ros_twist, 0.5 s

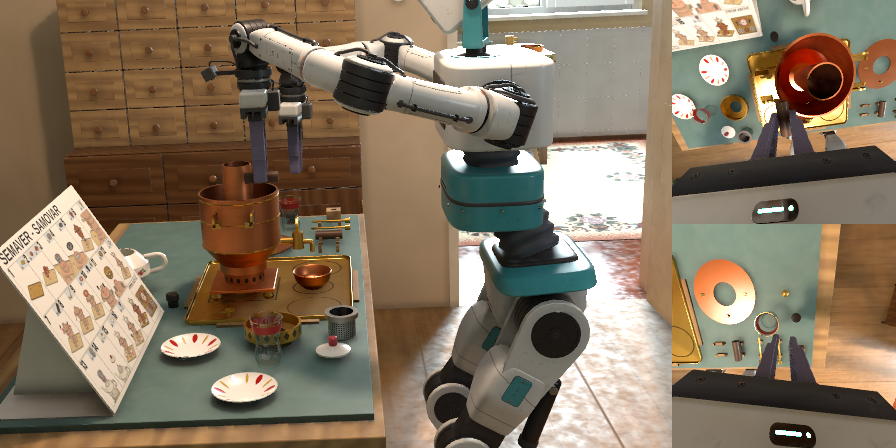R 462 -359 166, 1 0 -100, -17 -99 0, 19. L 505 167 274, -1 -1 -100, -1 -100 1, 21. Base. Camera 353 1909 675, 1 -96 -28, -100 0 -4

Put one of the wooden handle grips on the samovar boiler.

right_twist: {linear: {x: 0.000, y: 0.000, z: 0.000}, angular: {x: 0.00, y: 0.00, z: 0.00}}
right_gripper: {position: 0.019}
left_twist: {linear: {x: 0.100, y: 0.068, z: -0.055}, angular: {x: 0.00, y: 0.00, z: 0.00}}
left_gripper: {position: 0.012}
cmd_vel: {linear: {x: 0.000, y: 0.000}, angular: {z: 0.000}}
